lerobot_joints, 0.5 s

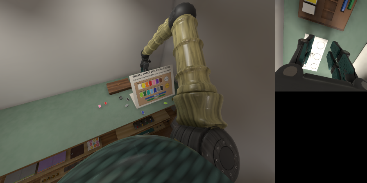R joints 123 34 0 78 -27 -44 91, 802 -588 77, 0 -1 -100, -98 17 0, 44. Torso joints 660. Base. Head -33 48. Camera 117 -45 727, 56 -37 -74, -55 -83 0
{"j1.pos": 123.0, "j2.pos": 33.7, "j3.pos": 0.2, "j4.pos": 77.7, "j5.pos": -26.8, "j6.pos": -43.8, "j7.pos": 91.0, "grip.pos": 40, "t1.pos": 660.0, "forward.pos": 0.0, "left.pos": 0.0, "turn_left.pos": 0.0, "pan.pos": -33.5, "tilt.pos": 47.6}

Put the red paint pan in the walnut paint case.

{"j1.pos": 127.0, "j2.pos": 24.6, "j3.pos": -0.1, "j4.pos": 91.8, "j5.pos": -25.6, "j6.pos": -35.8, "j7.pos": 101.0, "grip.pos": 40, "t1.pos": 659.3, "forward.pos": -0.1, "left.pos": 0.0, "turn_left.pos": 0.0, "pan.pos": -33.4, "tilt.pos": 47.6}
